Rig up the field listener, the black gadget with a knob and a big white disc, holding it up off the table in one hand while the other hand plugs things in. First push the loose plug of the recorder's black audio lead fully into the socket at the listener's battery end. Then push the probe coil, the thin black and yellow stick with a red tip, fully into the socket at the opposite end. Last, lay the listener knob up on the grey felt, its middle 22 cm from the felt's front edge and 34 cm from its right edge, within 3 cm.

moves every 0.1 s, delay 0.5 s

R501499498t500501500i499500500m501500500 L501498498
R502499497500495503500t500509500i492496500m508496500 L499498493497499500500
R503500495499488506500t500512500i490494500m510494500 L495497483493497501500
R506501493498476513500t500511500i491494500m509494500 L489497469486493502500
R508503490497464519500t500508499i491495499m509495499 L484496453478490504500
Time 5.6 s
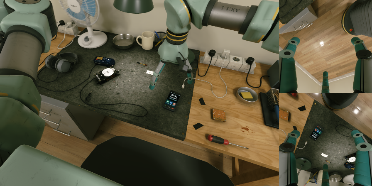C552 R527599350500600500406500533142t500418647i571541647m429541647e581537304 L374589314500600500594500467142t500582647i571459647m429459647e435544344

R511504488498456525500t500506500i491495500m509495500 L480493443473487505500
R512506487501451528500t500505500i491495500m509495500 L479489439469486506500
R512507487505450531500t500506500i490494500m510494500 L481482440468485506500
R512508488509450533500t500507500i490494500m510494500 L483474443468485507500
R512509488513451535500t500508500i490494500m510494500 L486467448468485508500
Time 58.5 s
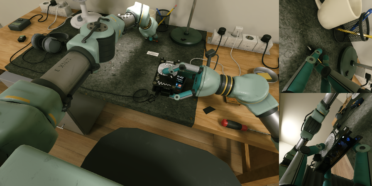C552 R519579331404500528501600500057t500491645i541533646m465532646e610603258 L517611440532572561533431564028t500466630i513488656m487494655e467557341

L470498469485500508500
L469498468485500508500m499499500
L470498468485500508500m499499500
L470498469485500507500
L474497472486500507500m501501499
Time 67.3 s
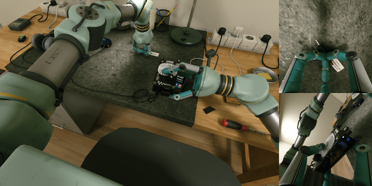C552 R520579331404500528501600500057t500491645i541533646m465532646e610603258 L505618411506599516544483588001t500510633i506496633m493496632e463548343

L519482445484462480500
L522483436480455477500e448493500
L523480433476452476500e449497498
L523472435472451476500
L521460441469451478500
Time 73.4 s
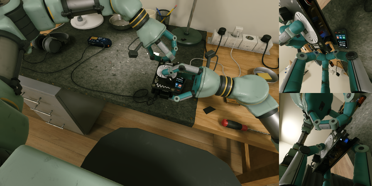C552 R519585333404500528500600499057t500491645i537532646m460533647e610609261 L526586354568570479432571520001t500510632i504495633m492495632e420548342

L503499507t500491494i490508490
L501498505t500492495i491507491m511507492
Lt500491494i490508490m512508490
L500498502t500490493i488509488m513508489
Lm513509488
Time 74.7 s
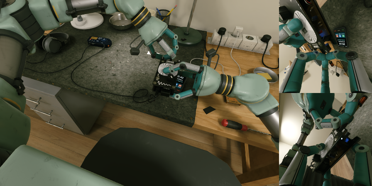C552 R520584335404501529501600500057t500491645i538533646m461532647e610609262 L528586357567571477432571519000t500510632i505496633m494495632e423548343

hold
hold
hold
hold
L500499498
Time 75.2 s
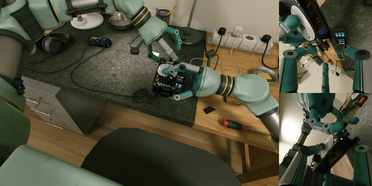C552 R520585335404501529501600500057t500491645i538532646m461532647e610609261 L528586357567571478432571520058t500538639i532482640m468482639e423548343

hold
L499499497
hold
L499498497
L498497497
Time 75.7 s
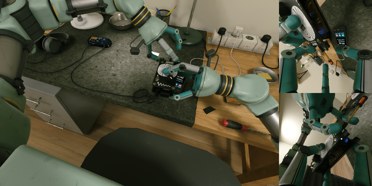C552 R520585335404501529500600500057t500491645i538532646m461532647e610609261 L528586357567571478432571520059t500538639i533481640m467481639e423548343

L496495499
L493491500
L489487503
L485482504
L482477502502500503500
L482474497503500507500
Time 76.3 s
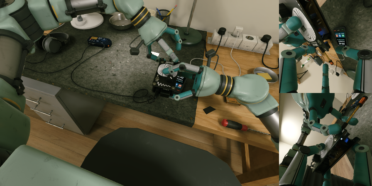C552 R520585335404500529500600500057t500491645i538532646m461532647e610609261 L527586357567571478432571520059t500538639i532481640m467481639e422548343

L488476486506500514500
L496479476508500521500
L503483468509500526500
L506485465510500528500
L507486464511500529500
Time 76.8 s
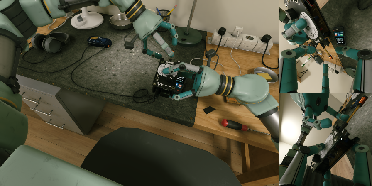C552 R520585335404501529501600500057t500491645i538532646m461532647e610609261 L521579358565573479430568521059t500538639i533481640m467481639e419544341

L507487463511500529500
L507487463511500530500
L507488464510500529500
L507489468509500525500
L505491474507500520500
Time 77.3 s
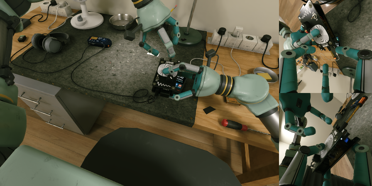C552 R520585335404500529500600500057t500491645i538532646m461532647e610609262 L521574348541590487414543527059t500538639i533481640m467481639e428526340

L503494483505500513500
hold
hold
hold
hold
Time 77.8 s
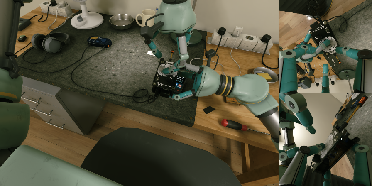C552 R520579331404500529500600500057t500491645i538532646m461532647e610603258 L523565333508600499405508530059t500538639i533481640m467481639e448503332

hold
Lt500502502i502499501m498499502
Lt500512507i511494506m490494507
Lt500528509i522487508m476486509
Lt500536505i529483506m468481505
Lt500530501i525485502m476486502
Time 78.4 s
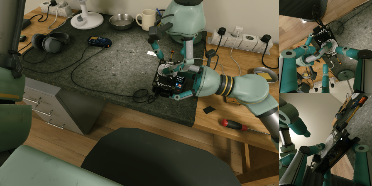C552 R520579331404500529500600500057t500491645i538532646m461532647e610603258 L523564331502600502405501530059t500538639i533481640m467481639e452500330

Li518489498m484490498
Lt500508498i510494498
hold
hold
L499506499t500494500i496503500m503502500
L499514499t500485500i489507500m510506500
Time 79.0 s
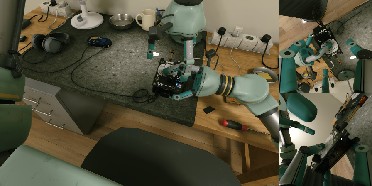C552 R520579331404500529500600500057t500491645i538532646m461532647e610603258 L523564331502600502405501530136t500578648i564463648m434462648e452500330

L499526499t500487500i489506500m510506500e502513508
L499535500t500490500i490506500m509506500
L499537499t500495500i490506500m509506500
L499535499t500496500i489506500m509506500
L499527499t500496500i490506500m509505500
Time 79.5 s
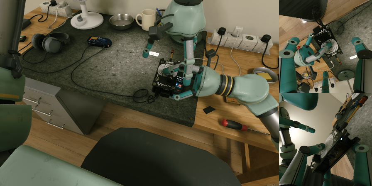C552 R520579331404500529500600500057t500491645i538532646m461532647e610603258 L523565331502600502405501530142t500579647i569460647m432460647e452501331

L499520499t500494500i490506500m510505500
Lt500492500i490506500m510505500
Lt500491500i496502500m510505500
Lt500491500i496502500m504502500
L499500499t500492500i497502500m504502500
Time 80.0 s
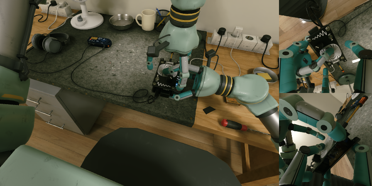C552 R520579331404500529500600500057t500491645i538532646m461532647e610603258 L523577331502600502405501530107t500564647i551470647m447470647e453507334

Lt500492500
Li488507499m512507498
Lt500484497i475515493m526516492
Lt500480496i471517490m530518489
Lt500487498i485511495m516511495
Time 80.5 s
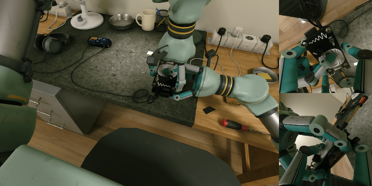C552 R520579331404500529500600500057t500491645i538532646m461532647e610603258 L523581331502600502405501530081t500551647i541476647m459476647e453509335

Li498508500m504512498
Lt500491499i506506503m492507503
Lt500494500i509506503m490506503
Lt500495500i507505502m491504503
Lt500496499i506504500m491503502
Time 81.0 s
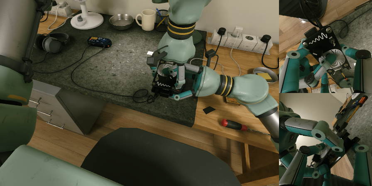C552 R519579331404500529500600500057t500490645i538532646m461532647e610603258 L523582331502600502405501530053t500546646i522482642m479480643e453509335

Lt500496499i505503500m491502502
Lt500496500i505503500
Lt500497500m492501502
Li503502500m493501501
Lm493501502
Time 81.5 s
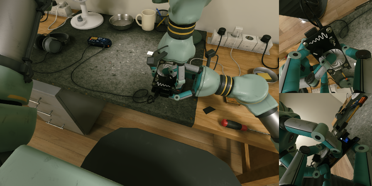C552 R519579332404500529500600500057t500490646i538532646m461532647e610603258 L523582331502600502405501530058t500548647i527480646m477481644e453509335

Lt500497500
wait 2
Rt500513493i498495500m501491500 Lt500498500i502502501
R500500499t500504498i500497500m500497500 Lm498502500
Rt500499500i501500500m499500500 L499498499
R500502499t500498500i503500500m498501500
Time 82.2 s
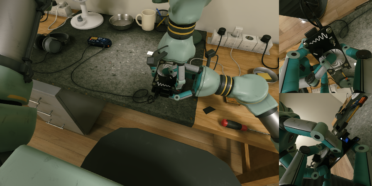C552 R519579331404500529500600500057t500490646i538532646m461532647e610603258 L523582331502600502405501530064t500549647i530479646m472480646e453509335

R500502499t500497500i504501500m497501500 Li501502500
R501502498t500497499i505502500m495502500 L499497499
R506502497t500478499i512502500m487502500 L497497500
R513501495t500464499i517502500m483502500 L493497501
R520500493t500463499i513500500m487500500 L483497504
R524499492t500481500i505498500m495498500 L473498507
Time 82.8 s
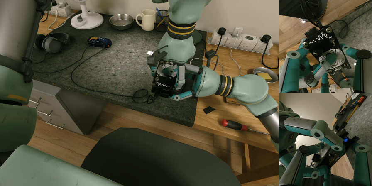C552 R520580331404500529500600500062t500487646i539533646m460534647e610604258 L523582331502600502405501530066t500549647i531479647m470480647e453509335

R527499491t500495501i499496500m501496500 L463498511
R527498491i496496500m504496500 L458499514499500500500
R524499492i495496500m505496500 L459504523
R519498493i494496500m506496500 L462511533
R512498495i494496500m506496500 L467519547
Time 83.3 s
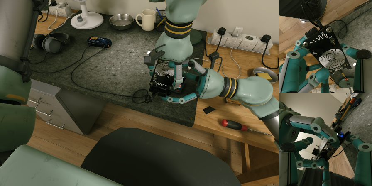C552 R525581330404500529500600500107t500448645i556534647m443535647e612604254 L519581332502600502405501530066t500549647i531479647m470480647e449509335

Ri494496500m506496500 L472525557500500501500
Ri495497500m506496500 L474529563
L475531566500500501500
L476532567500500501500
L476532567
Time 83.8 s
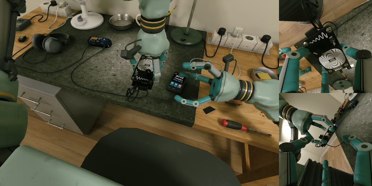C552 R534580327404500529500600500093t500449647i548528646m451528647e616603249 L504585344502600501405502530066t500549647i531479647m470480647e435512336

L476533566500499501500
L476532564
L479527556500500501500
L483521545
L490513529
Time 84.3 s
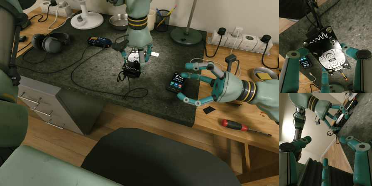C552 R534580327404501529501600500086t500449647i544526647m456525647e616602249 L495597369501600500405501530066t500549647i531479647m470480647e432521338

hold
hold
hold
hold
hold
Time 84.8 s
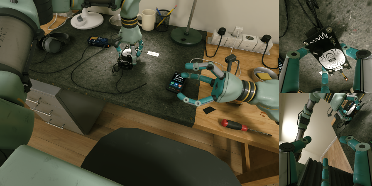C552 R534586330404501529501600500086t500449647i544526647m456525647e617608252 L489612391500600499405501530066t500549647i531479647m470480647e437536344

hold
hold
L500497499
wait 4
L500501499
L501504500
L502509502
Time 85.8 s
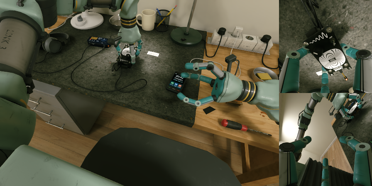C552 R534586330404501529500600500086t500449647i544526647m456525647e617608252 L489613392500600499405500530066t500549647i531479647m470480647e438537345

L502513504
L502514503
L501513502
L501509501501500500500
L500506499
L500503499
hold
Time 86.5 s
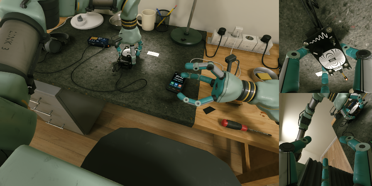C552 R534586330404501529500600500086t500449647i544526647m456525647e617608252 L489616393500600499405500530066t500549647i531479647m470480647e439540345

hold
hold
Lt500498500i501501500m499501500
Lt500499500m500501500
Lt500501500i501500500m499500500
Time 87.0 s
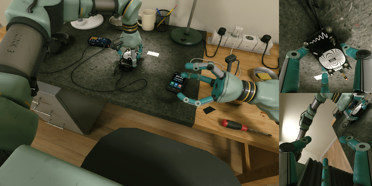C552 R534586330404501529500600500086t500449647i544526647m456525647e617608252 L490619393500600500405500530066t500549647i531479647m469480647e440542346

Lt500502500i502499500m498499500
Lt500503500i503498500m496498500
Lt500504500i504497500m495497500
Lt500512500i517491500m482491500
Lt500518500i522490500m478489500
Lt500512500m482492500
Lt500503499
Lt500496500
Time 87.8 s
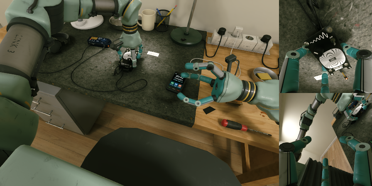C552 R534586330404501529500600500086t500449647i544526647m456525647e617608252 L490619393500600500405500530072t500553647i533478647m467478647e440542346

Lt500496500i501500500
hold
hold
hold
hold
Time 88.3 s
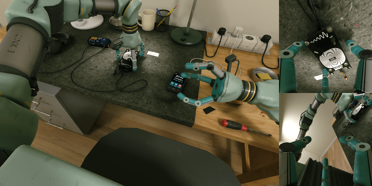C552 R534580327404501529500600500086t500449647i544526647m456525647e616602249 L490614390500600500405500530112t500565647i555468647m445468647e440536343

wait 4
L500498499
hold
L500497498
L500495498
L500492498
L499484499
L499475498
L499467496
L500464490
L501467475
L502472458e481474491
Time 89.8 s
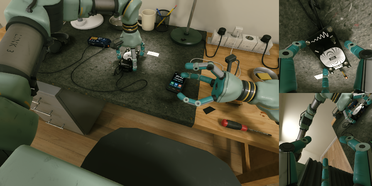C552 R534586330404501529500600500086t500449647i544526647m456525647e617608252 L490618393500600500405500530111t500564647i555468647m445468647e440541346

L502477442
L502481434
L501485438
L501488449
L501492467
